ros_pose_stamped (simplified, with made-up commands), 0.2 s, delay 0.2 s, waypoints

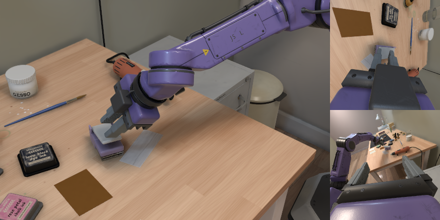R 410 33 287, 28 94 -18, 94 -31 -16, 94. L 549 693 95, 61 11 -79, 70 -53 47, 22. Camera 96 1227 648, 42 -69 -59, -85 -53 1
right_pose: {position: {x: 0.4103, y: 0.0327, z: 0.2868}, orientation: {x: -0.651, y: -0.406, z: -0.480, w: 0.424}}
right_gripper: {position: 0.0940}
left_pose: {position: {x: 0.5493, y: 0.6934, z: 0.0951}, orientation: {x: 0.820, y: 0.469, z: 0.307, w: 0.110}}
left_gripper: {position: 0.0220}

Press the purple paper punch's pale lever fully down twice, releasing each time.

right_pose: {position: {x: 0.4102, y: 0.0324, z: 0.2869}, orientation: {x: -0.652, y: -0.406, z: -0.480, w: 0.424}}
left_pose: {position: {x: 0.5469, y: 0.6967, z: 0.0867}, orientation: {x: 0.820, y: 0.470, z: 0.307, w: 0.109}}
